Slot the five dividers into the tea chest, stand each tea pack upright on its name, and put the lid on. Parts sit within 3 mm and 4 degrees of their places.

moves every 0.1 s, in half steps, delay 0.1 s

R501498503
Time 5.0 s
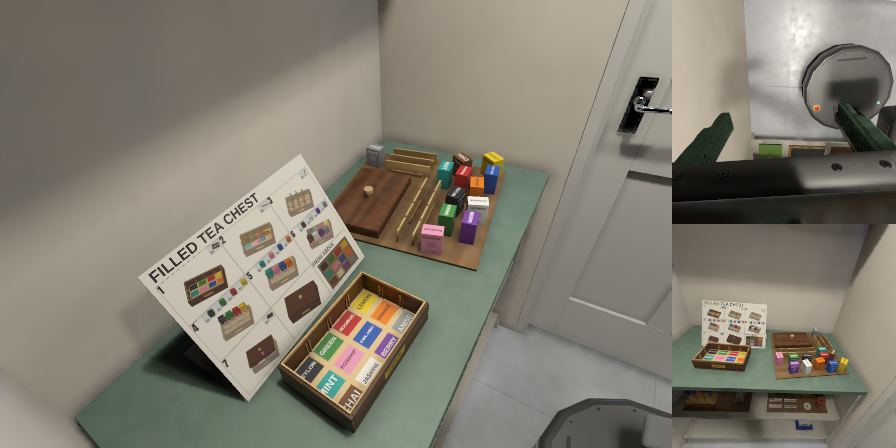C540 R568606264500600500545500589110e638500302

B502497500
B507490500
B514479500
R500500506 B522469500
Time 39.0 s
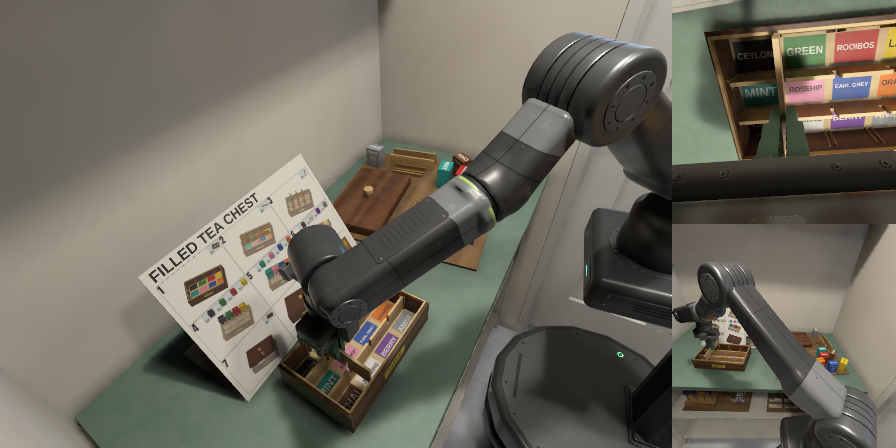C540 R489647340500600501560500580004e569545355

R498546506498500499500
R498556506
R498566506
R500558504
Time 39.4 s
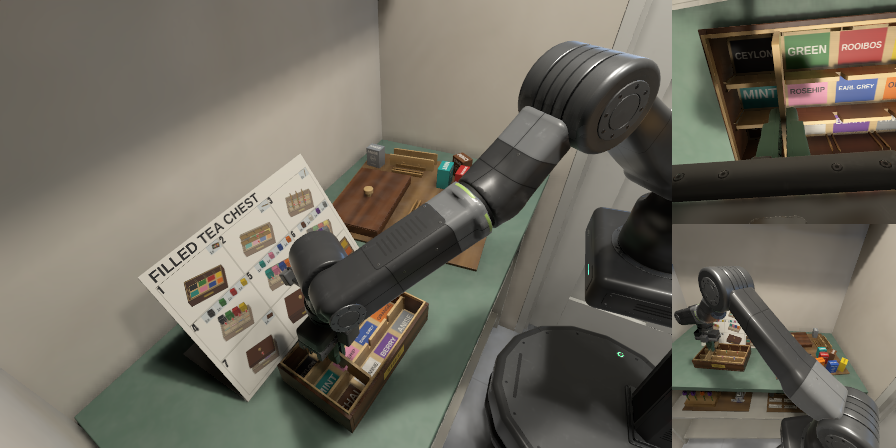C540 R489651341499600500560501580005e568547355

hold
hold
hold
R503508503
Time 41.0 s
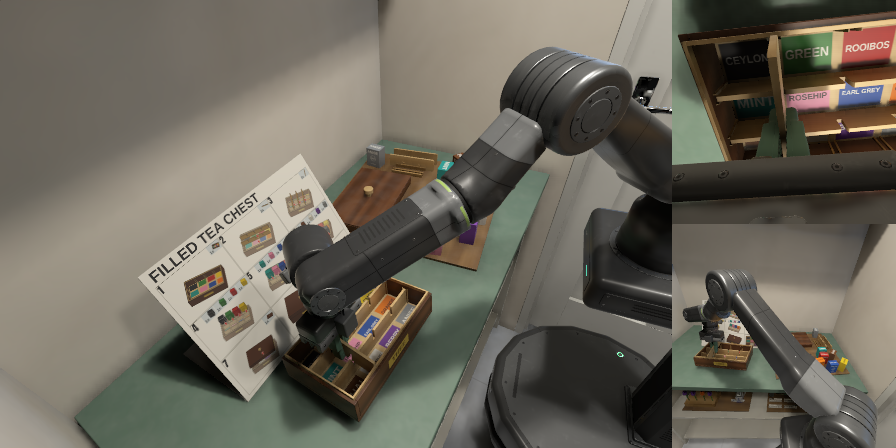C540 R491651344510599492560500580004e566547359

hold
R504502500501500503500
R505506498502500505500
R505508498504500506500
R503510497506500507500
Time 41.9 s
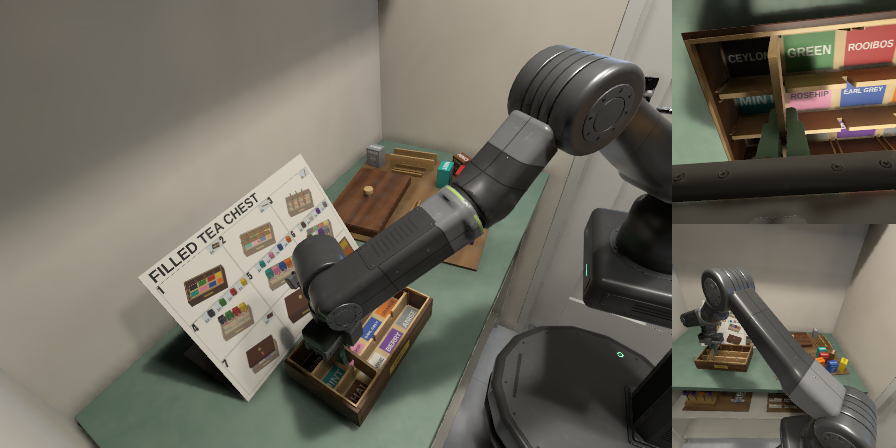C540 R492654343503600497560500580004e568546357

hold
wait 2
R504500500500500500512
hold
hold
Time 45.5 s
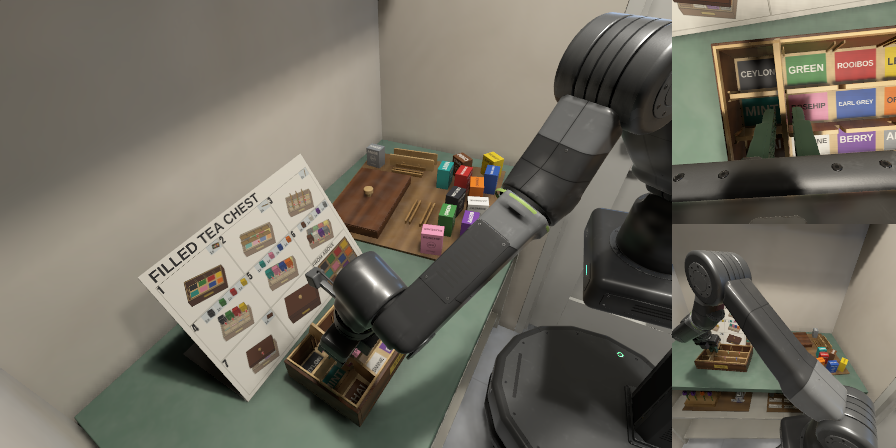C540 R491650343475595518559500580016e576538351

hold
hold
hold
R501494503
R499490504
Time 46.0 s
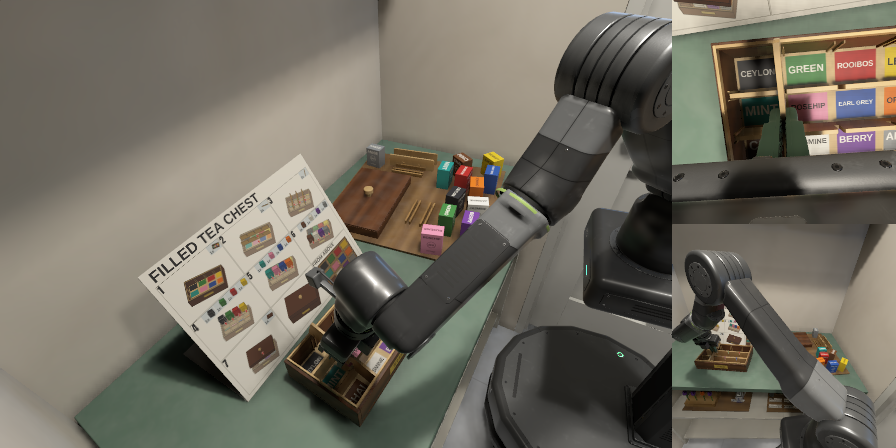C540 R491650343475595518559500580004e576538351

R500484504496502494500
R504480501490502486500
R504478500486500480500
R503480499482500479500
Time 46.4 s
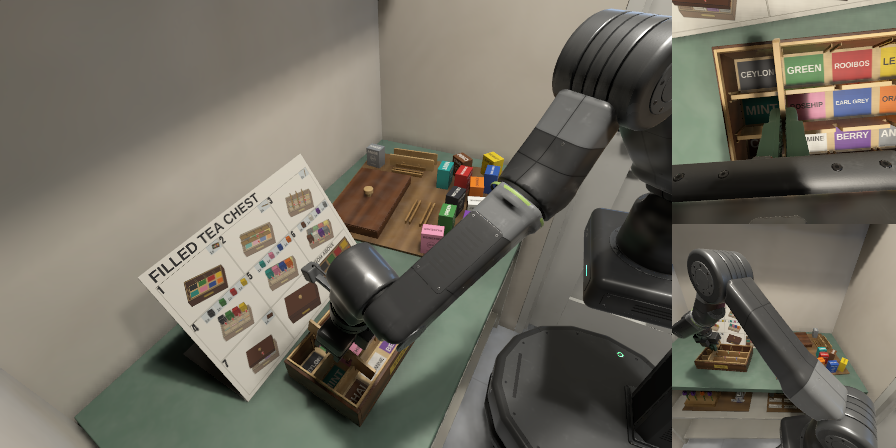C540 R491646344482597514560500580004e576537353

R503484499484500481500
R502488501488500485500
R503492499495498492500
hold
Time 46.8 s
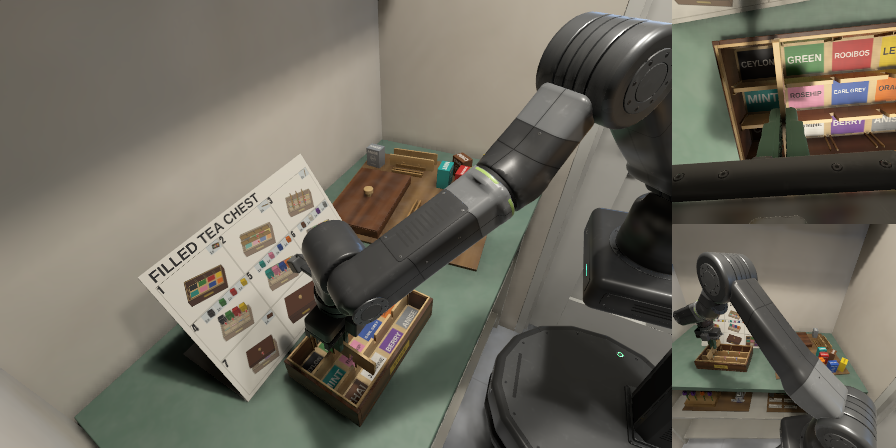C540 R491644343494600504560500580004e573539356

R504498501498500499500
hold
hold
R505498498
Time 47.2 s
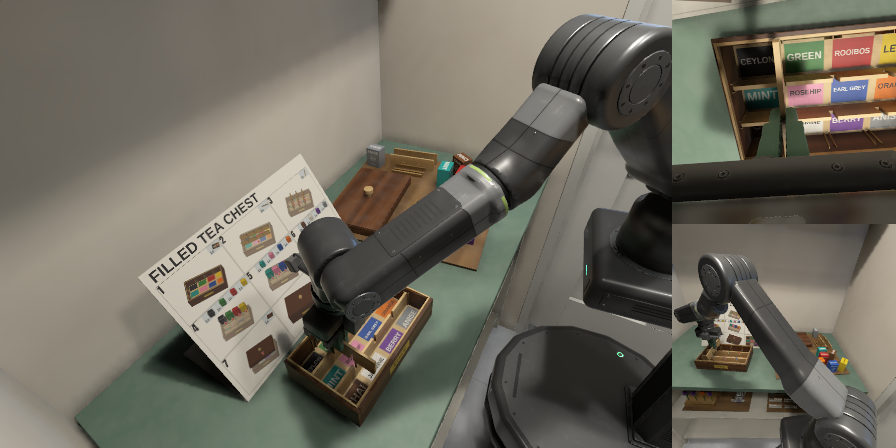C540 R491644343495600503560500580004e573539356

R508500495
R507506498498500495500
R504512501493500491500
R501524503495500492500
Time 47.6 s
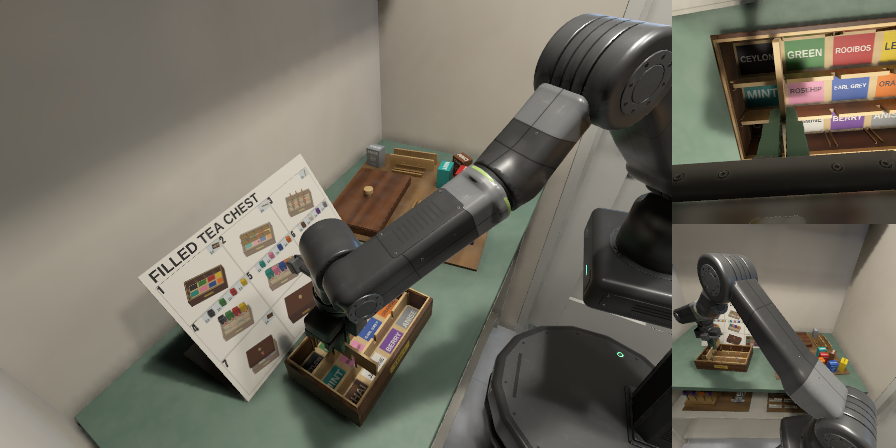C540 R492645343498600502560500580004e572540357

R501530503497500497500
R502534501
R501536503
R501536503
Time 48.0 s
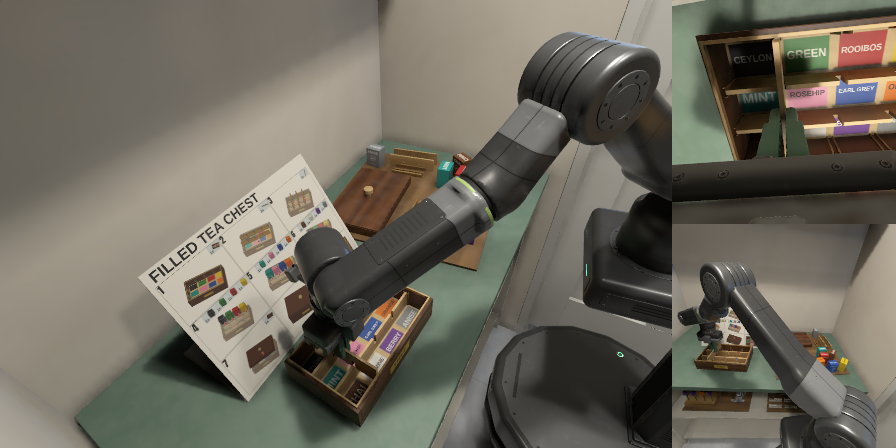C540 R491652343500600500560500580004e569545356

R501534503
R502518501
hold
hold
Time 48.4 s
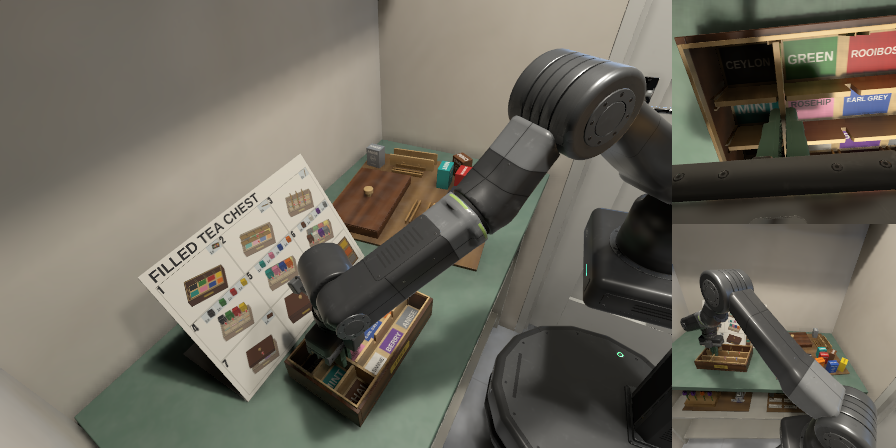C540 R491657343500600500560500580004e567547356

R504500501500500500517
hold
hold
R502500501
hold
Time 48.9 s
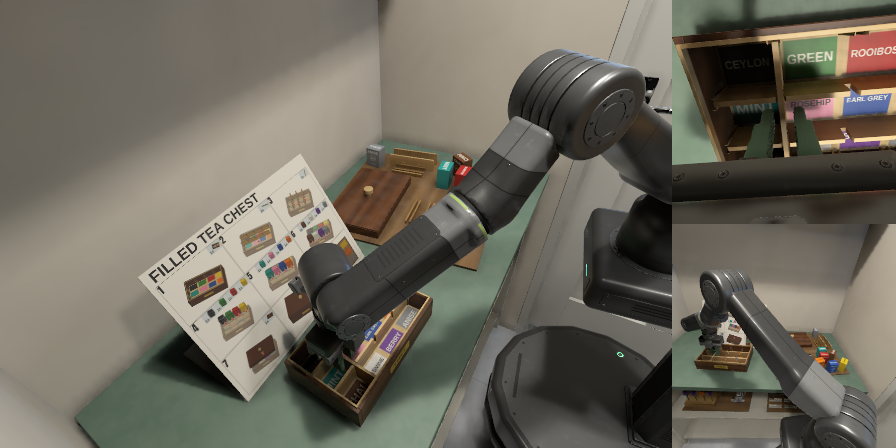C540 R491658343501600500560500580021e567547356

hold
R502488501
R502470501
R503446503
R504422506
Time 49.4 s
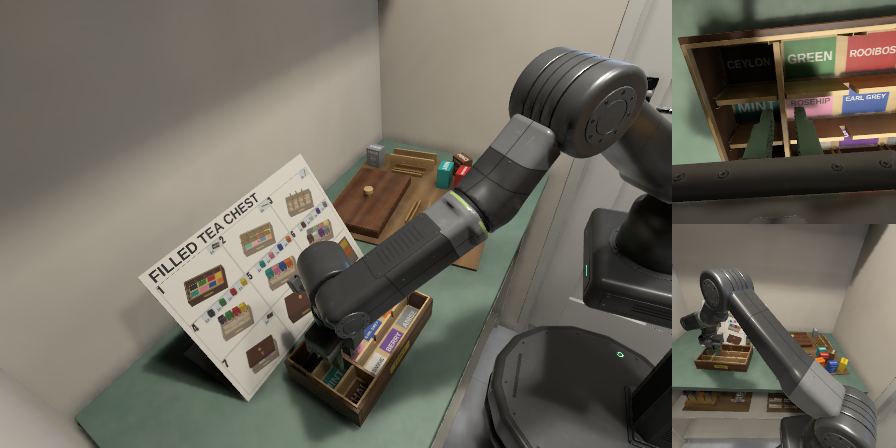C540 R491654343501600500560500580021e569544357

R512418530
R526434569500498500500
R535454602500496500500
R540468615
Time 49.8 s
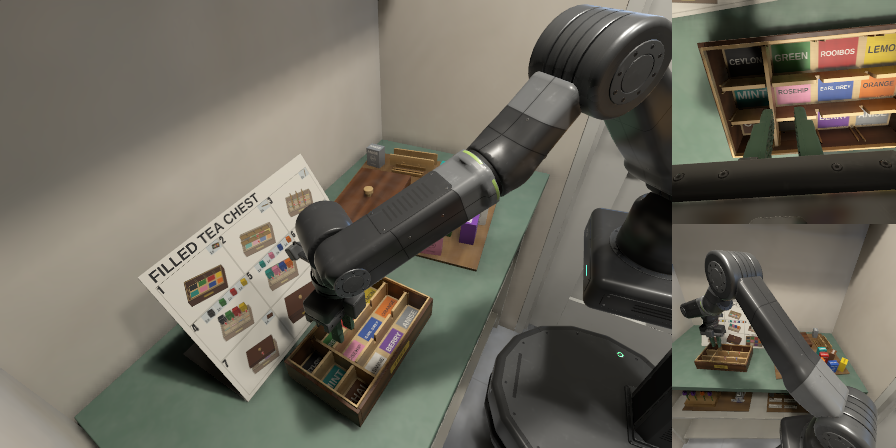C540 R494639353500600500559500581021e575533365

R542478618500498500500
R543484620501496498500
R542488622
R542490622502496501500
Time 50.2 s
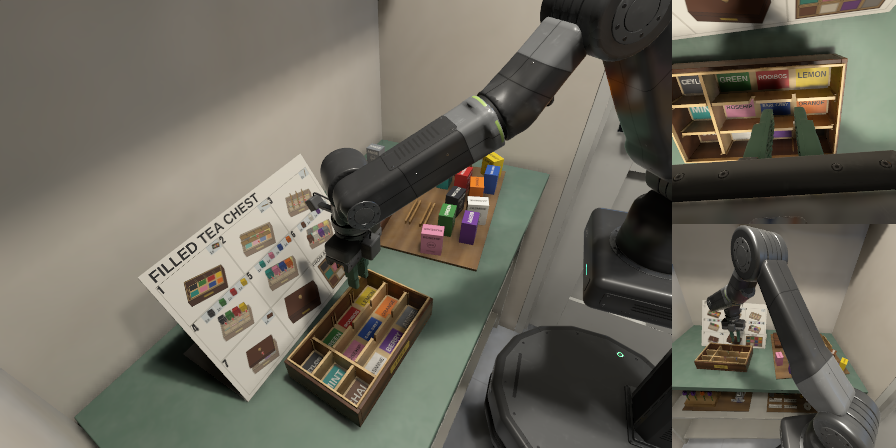C540 R503635379501600499557500582021e580524378

R543492620
R543494620500496500500
R540494622
R542496622502498501500
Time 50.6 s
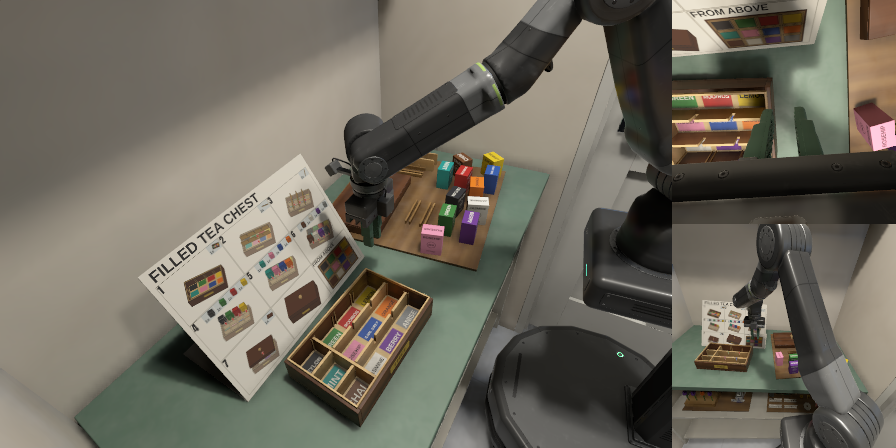C540 R511634405500600499554501584021e585519391

R543496620502496501500
R543498620
R540500622501498498500
R542500622503496499500
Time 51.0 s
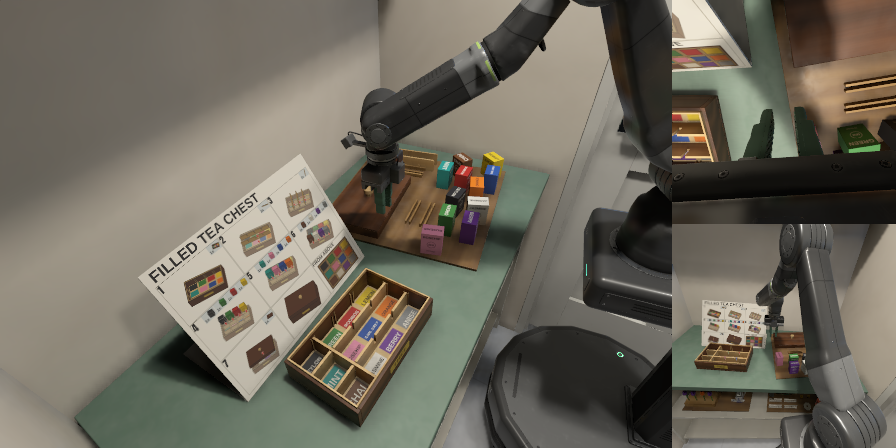C540 R520633431500600499553501585021e588518404

R543502620502496501500
R543502620
R541504620500498500500
R541506620501496498500
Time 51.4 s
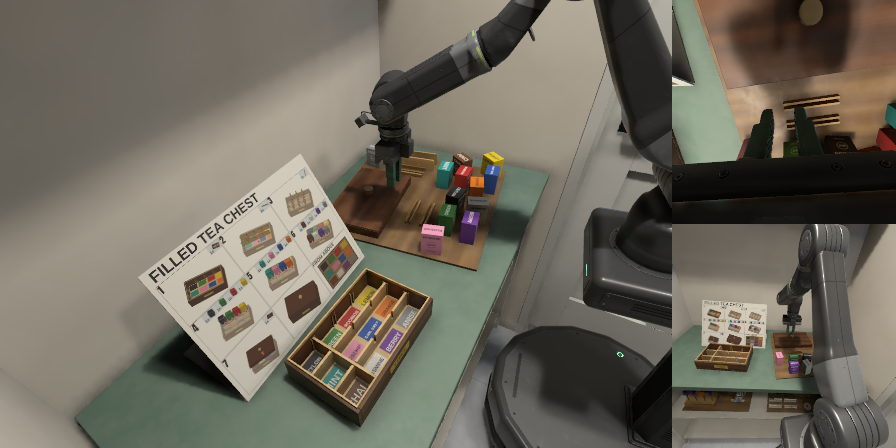C540 R529634457500600499551501586021e590520417

R541506620503496499500
R541506620502496501500
R541508620
R541512620502498501500
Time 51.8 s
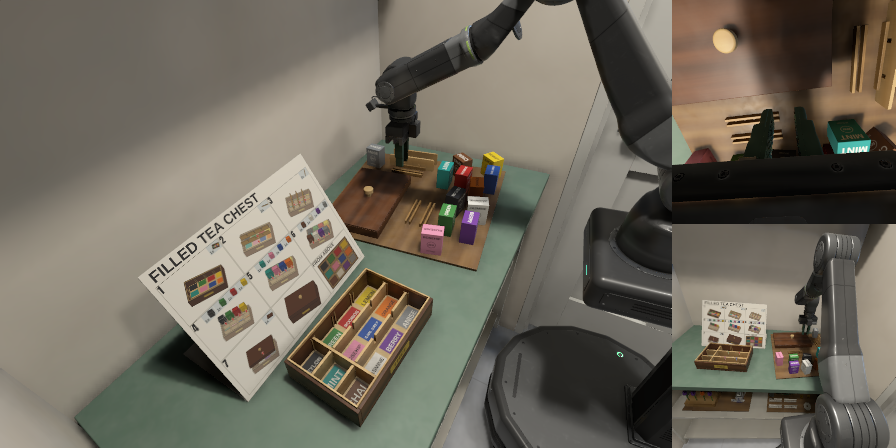C540 R537636483500600499548500588021e592525431

R542516618502496501500
R540518615
R535520596501498498500
R523522564501498498500
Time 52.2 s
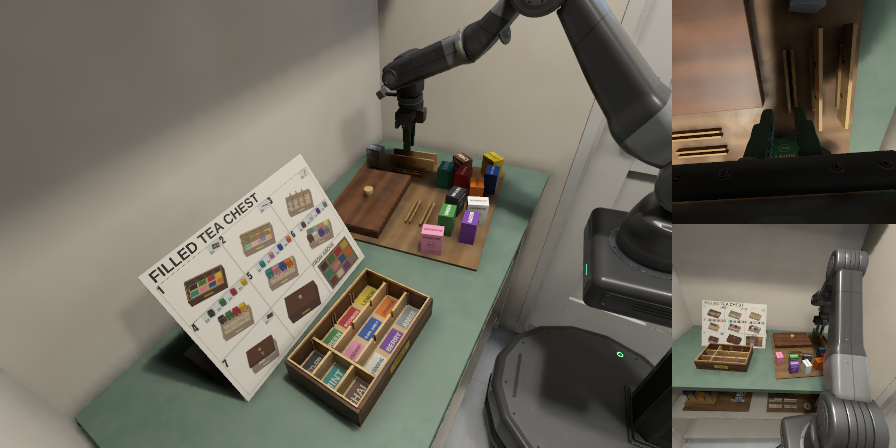C540 R546639508500600499546501589021e593533446

R512518532
R505506510
R502500501502500501500
hold
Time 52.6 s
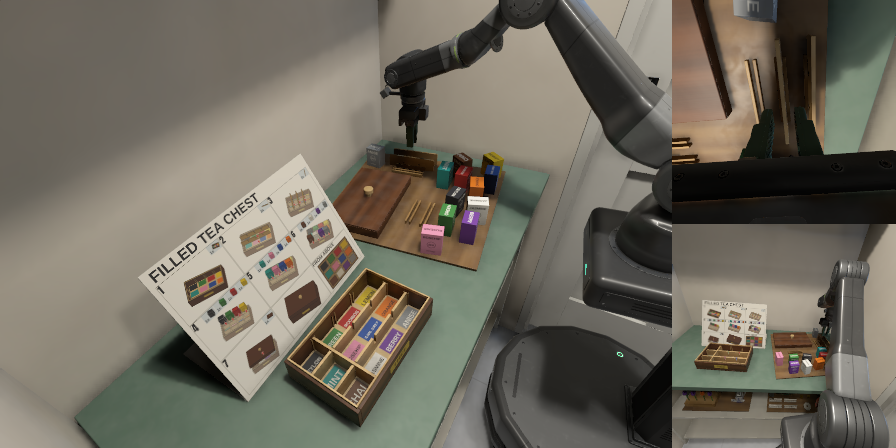C540 R548643515501600500545500589021e593536449

hold
hold
hold
R500498494
hold
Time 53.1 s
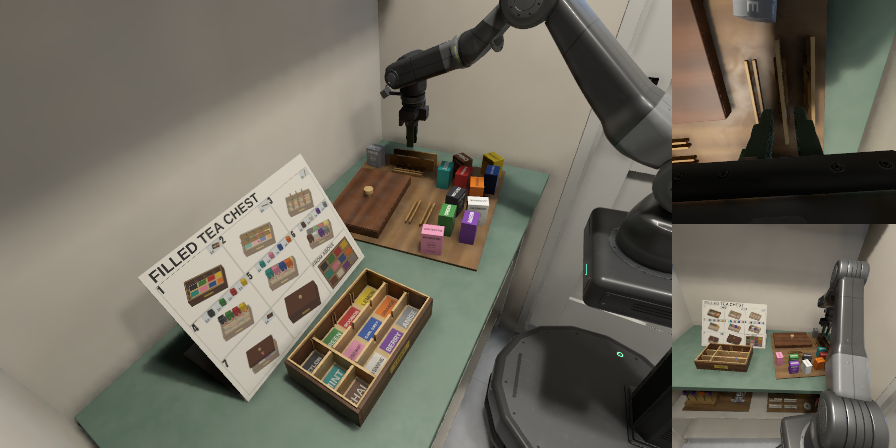C540 R548643514500600500545500589021e593536449

hold
hold
R501516496
R504536495
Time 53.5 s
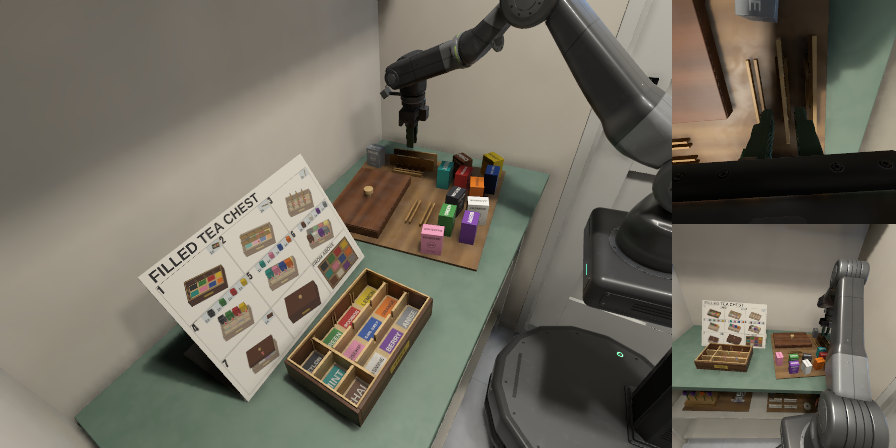C540 R548644514500600500545500589021e592536449

R504552495
R503556497
R501550498
R501534498
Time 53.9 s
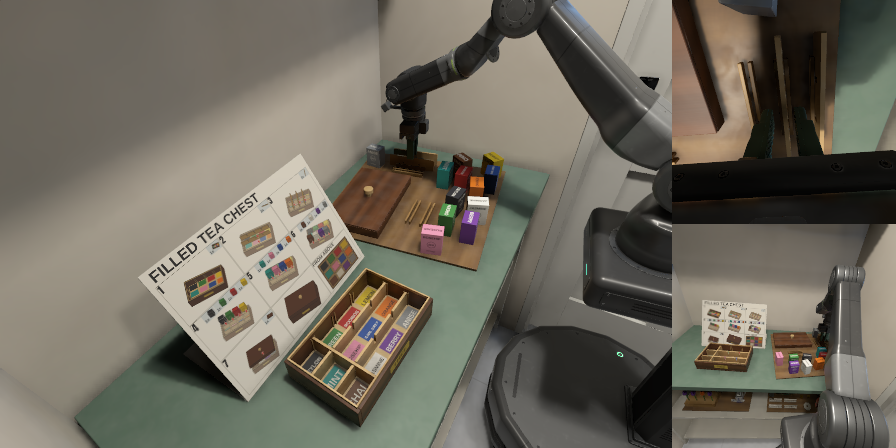C540 R548656514500600500545500589021e589542451

R501516498
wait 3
R501498498500500500479
hold
hold
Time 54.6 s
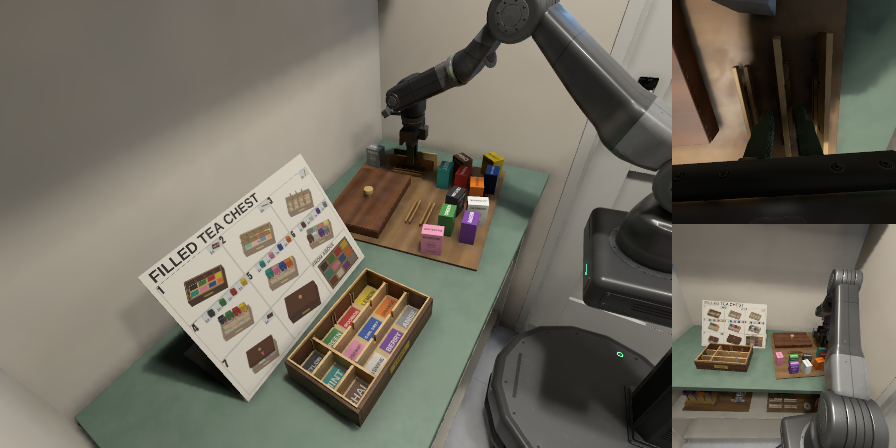C540 R548658514500600500545500589021e589543452

hold
hold
hold
R501488498
R501472498
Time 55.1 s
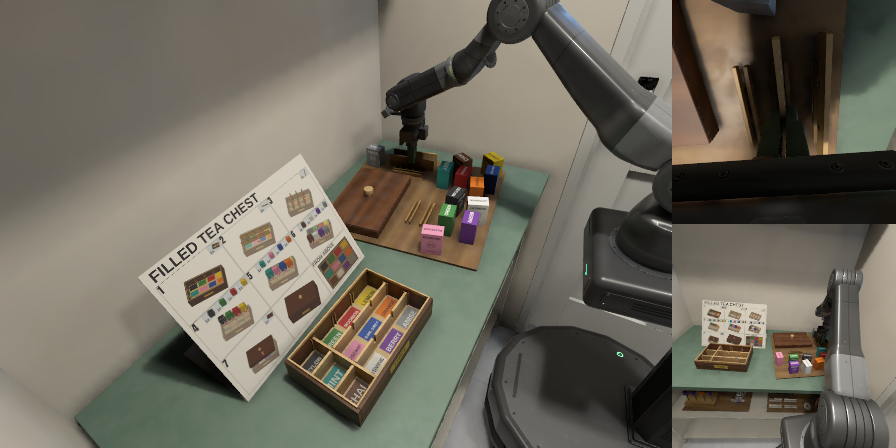C540 R548658514501600500545500589004e589543452

R501444498
R501414496
R497402484
R489412460
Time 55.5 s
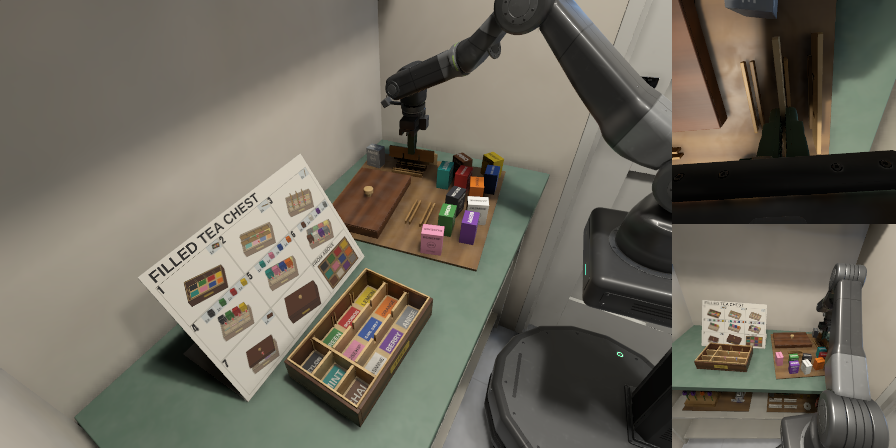C540 R548644514500600500545500589004e593534447

R480436427500502500500
R470456397
R464472378501504503500
R462482373
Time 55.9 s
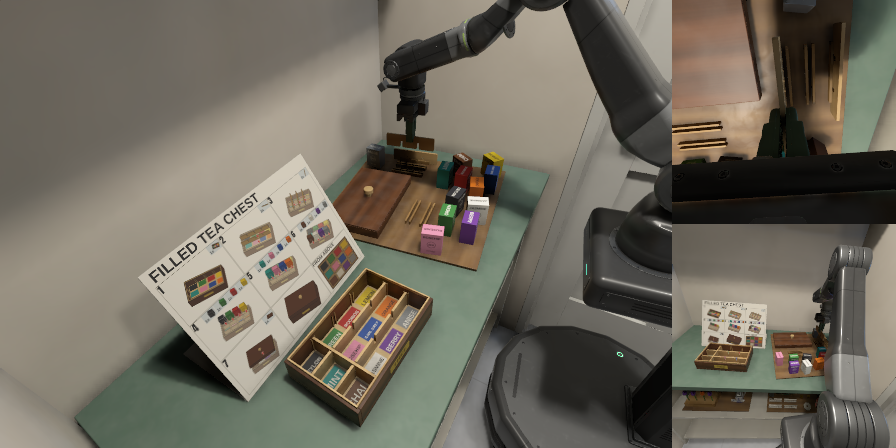C540 R543632497500600500546500589004e595524434

R464488373499504502500
R464492373500504500500
R464494373500504500500
R464496373499504502500
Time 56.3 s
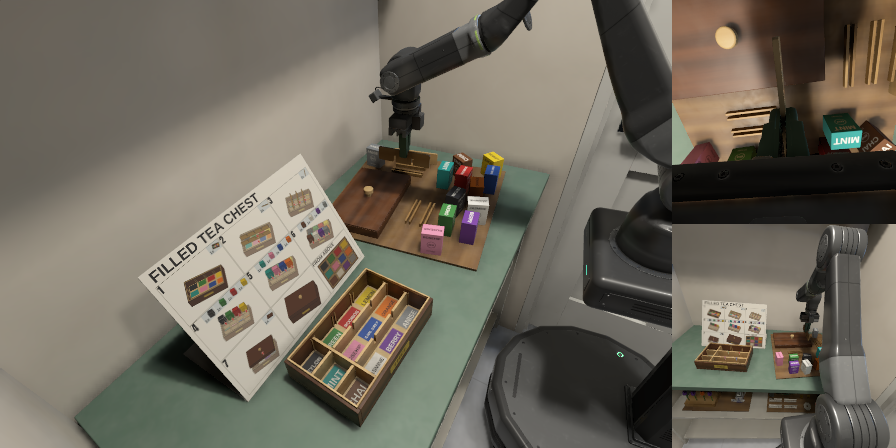C540 R535630470499600501549499587004e594517418

R464498373499504502500
R464500373499504502500
R463500375499504502500
R465502376499504502500
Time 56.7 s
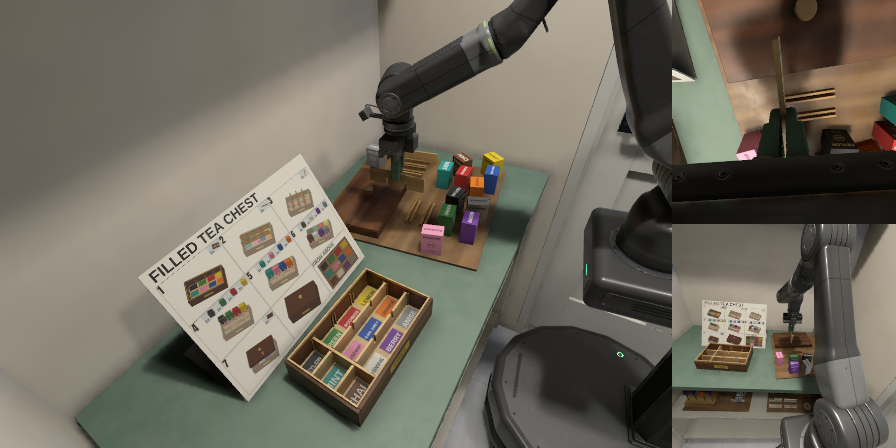C540 R527630443498600502552499585004e593515405

R466504374
R464504373499504502500
R463506375499504502500
R465508376499504502500
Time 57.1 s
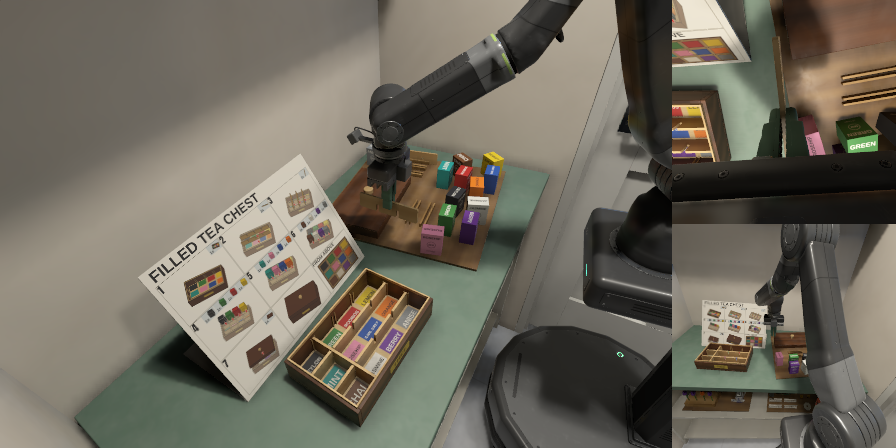C540 R518631416497600502555499584004e590515392

R465510376499504502500
R465510376499504502500
R465512376499504502500
R463512375
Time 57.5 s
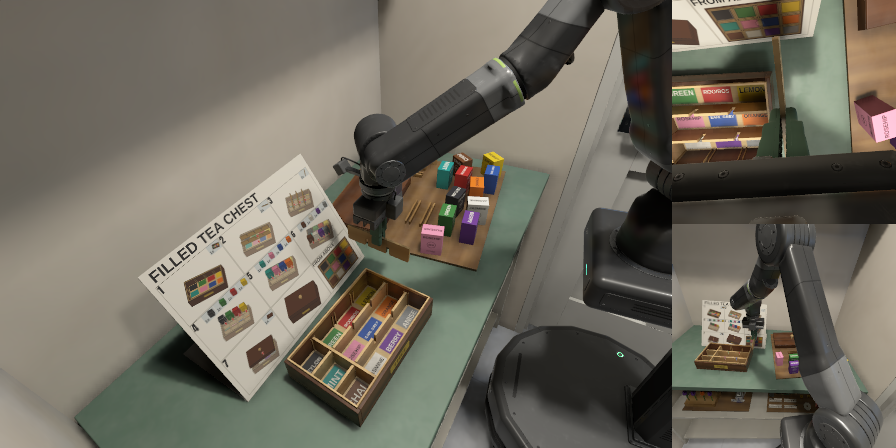C540 R510633389497600503557499582004e586519379

R464518378499504502500
R465522380
R473524400499502502500
R482524434499502502500
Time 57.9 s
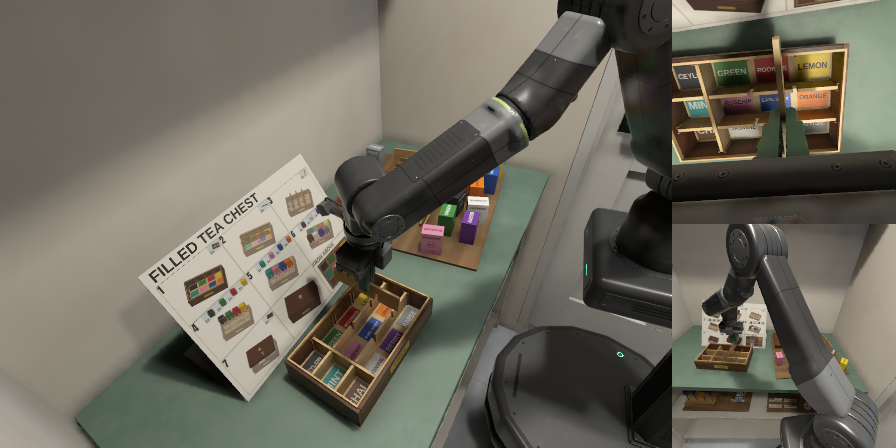C540 R502638363496600503559499581004e580527366

R491518467
R498508489
R501500498
hold
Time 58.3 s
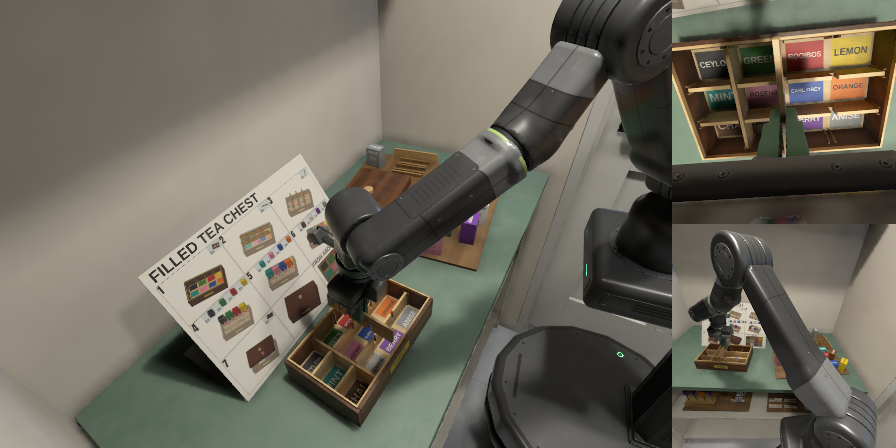C540 R500641356496600503560500580004e579530363

hold
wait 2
R505496504
R504496506
hold
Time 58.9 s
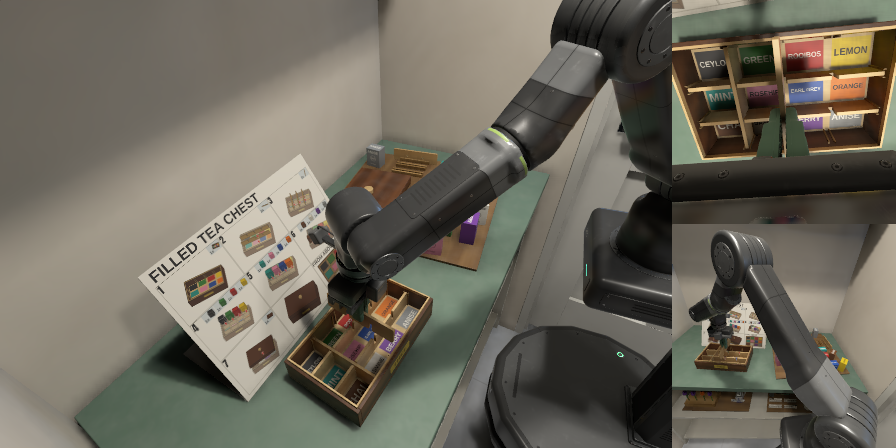C540 R501641356496600503560500580004e579529364

hold
hold
R504510500
R505520498
R508516496
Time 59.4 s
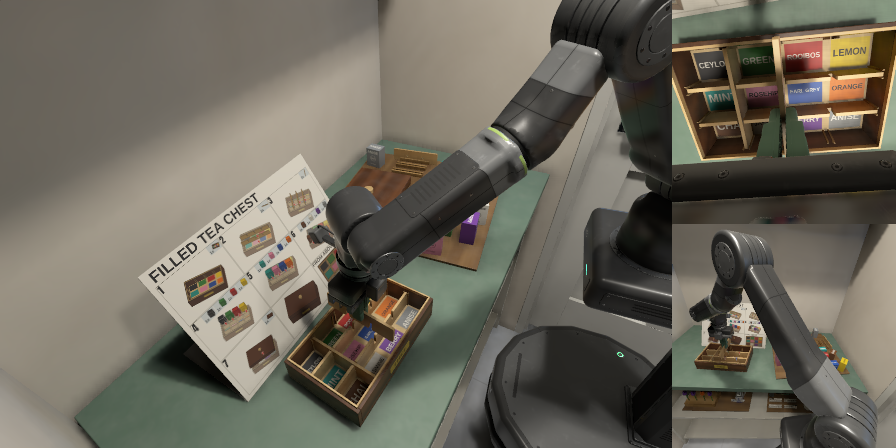C540 R501643356496600503560500580004e578530363

R510506497
R507506498497500497500
R502512501495500492500
R501522503495500492500
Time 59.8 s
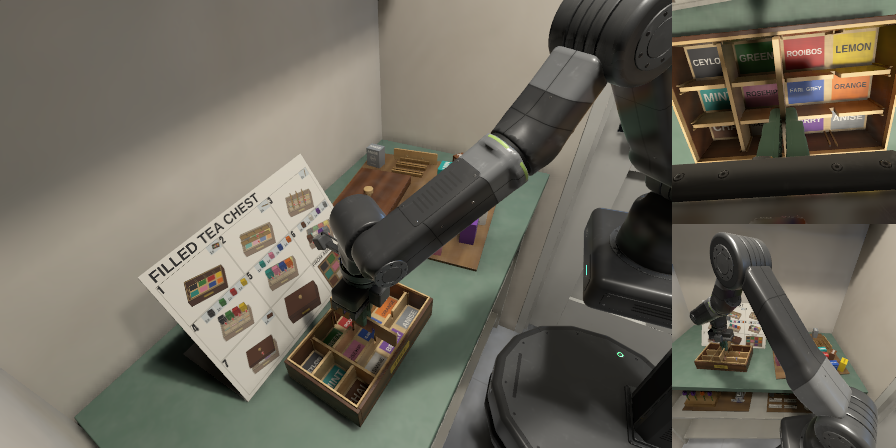C540 R501645356497600502560500580004e577532363

R501528503
R502534501498500499500
R502538501
R501538503
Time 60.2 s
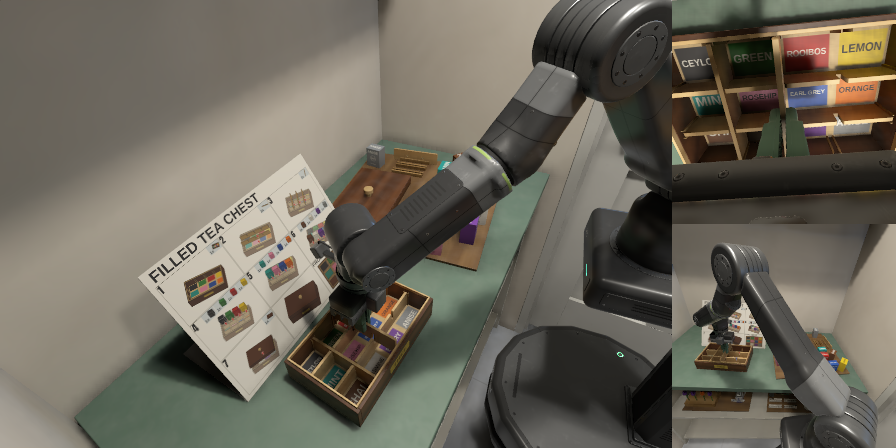C540 R501652356501600500560500580004e573536363

R501532503
R502518501
hold
hold
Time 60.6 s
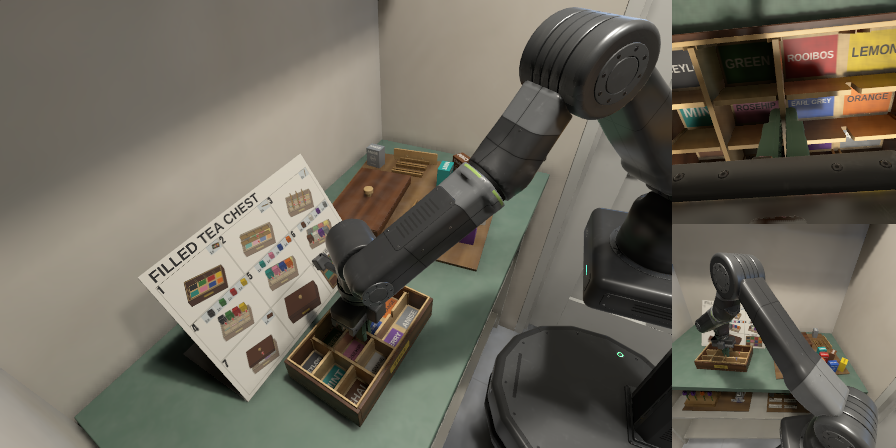C540 R501657356500600500560500580004e571538362

R502502501500500500517
hold
hold
hold
hold
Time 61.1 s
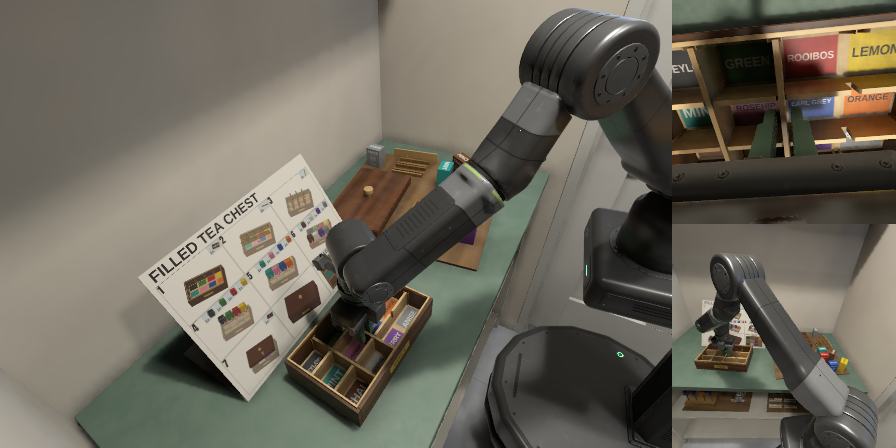C540 R501658356501600500560500580021e571539362

hold
R504486501
R502470501
R502448501
